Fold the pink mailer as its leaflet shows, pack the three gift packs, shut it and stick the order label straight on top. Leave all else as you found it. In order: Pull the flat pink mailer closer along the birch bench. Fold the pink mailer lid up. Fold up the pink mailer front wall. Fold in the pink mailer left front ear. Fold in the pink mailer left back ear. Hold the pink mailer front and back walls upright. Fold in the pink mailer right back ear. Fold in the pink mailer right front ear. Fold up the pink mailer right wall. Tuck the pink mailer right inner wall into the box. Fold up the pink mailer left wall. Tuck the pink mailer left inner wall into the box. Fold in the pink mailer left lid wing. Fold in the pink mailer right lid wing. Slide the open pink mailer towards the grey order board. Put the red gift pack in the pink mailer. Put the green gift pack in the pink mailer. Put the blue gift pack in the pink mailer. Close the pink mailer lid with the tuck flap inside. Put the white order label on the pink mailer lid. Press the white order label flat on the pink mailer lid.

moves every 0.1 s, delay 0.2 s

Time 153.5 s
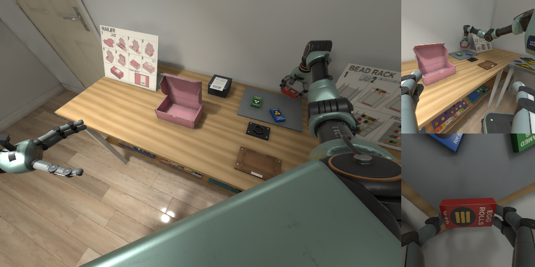C555 R623617409513597521435492576078t500453645i512548646m488547647e599578320 L416585299589521540541499409126t500584640i512417641m488417641e379592200 E478555

R439491490503495515500t500522498
R438492484500494515500
R440492478498493515500
R441493472497492514500
R445495468496491513500
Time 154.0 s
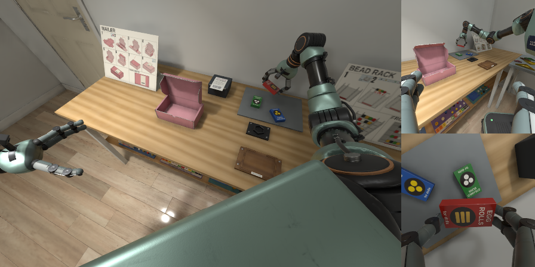C555 R590612405486596526434472569078t500452645i512548646m488547647e602584314 L416585299589521540541499409126t500584640i512417641m488417641e379592200 E478555

R449496463494491512500
R452496459492491511500
R455496456491490510500
R458496453491490509500
R462496449490490508500
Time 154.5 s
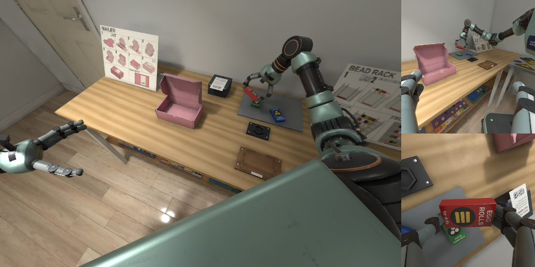C555 R562609386464592512430465562078t500452646i512548646m488547647e605588308 L416585299589521540541499409126t500584640i512417641m488417641e379592200 E478555

R465496446489489508500t500521498i500485500
R469495444488489507500
R472495444488489505500
R473496443488489505500
R475497445488490505500
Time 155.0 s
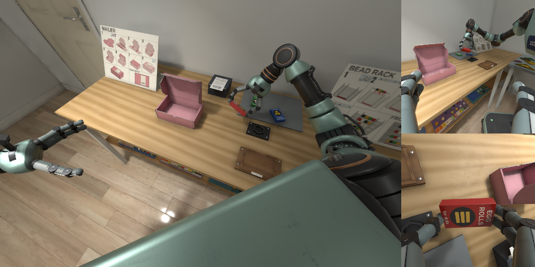C555 R543607358453588488423466554078t500452645i512548647m488547647e609590303 L416585299589521540541499409126t500584640i512417641m488417641e379592200 E478555

R485497464492494503500
R495498487
R500499498499499501500t500522497i500484499
hold
hold
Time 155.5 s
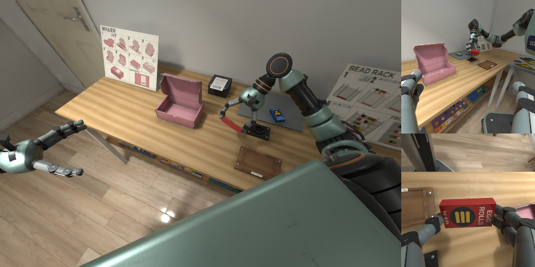C555 R535606340452583471418470549078t500452645i512548647m488547647e609592301 L416585299589521540541499409126t500584640i512417641m488417641e379592200 E478555

hold
R500495499e498498501 L500495498e500497501
R500487499e498491501 L500487499e500489501
R500479499e498483501 L501479499e500482501
R501473499e498478502 L501473498e499477501
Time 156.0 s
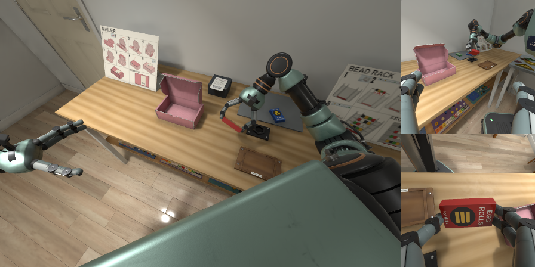C555 R535606339452583471418469549078t500452645i512548647m488547647e609592301 L416585299589521540541499409126t500584640i512417641m488417641e379591200 E478555

R501473499e498478502 L501473498e499477501
R501476499e498479501 L500476499e500479502
R500478499e498480500 L500478499e501480502
R500478499e499480500 L500478499e501480501
R501478499e499480500 L501478499e501480501
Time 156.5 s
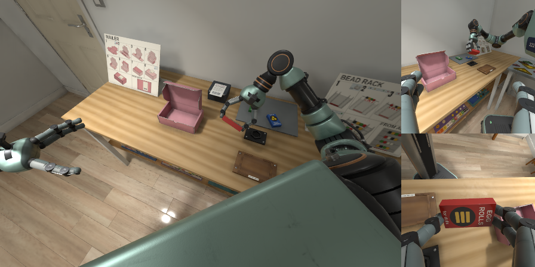C555 R535605339452583471418469549078t500452645i512548647m488547647e609592302 L416583299589521540541500409126t500584640i512417641m488417641e379591200 E478555

R501482499e499481499 L501482499e502482501
R501491499e499488498 L501491498e503489501
hold
L500499499
hold
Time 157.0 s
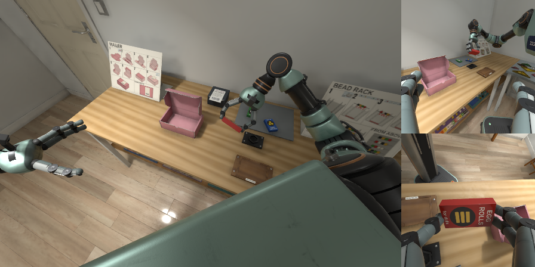C555 R535607340452583471418469549078t500452645i512548647m488547647e609592301 L416585299589521540541499409126t500584640i512417641m488417641e379592200 E478555

hold
hold
B502505500
B507517501
B513532502
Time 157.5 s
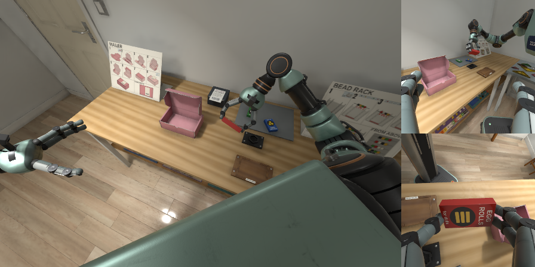C555 R535606339451582471418469549078t500452645i512548647m488547647e608592301 L416585299589521540541500409126t500584640i512417641m488417641e378592200 E478555

R494498499 B518545502
B521551503
B522553503
B519547503
B515538502
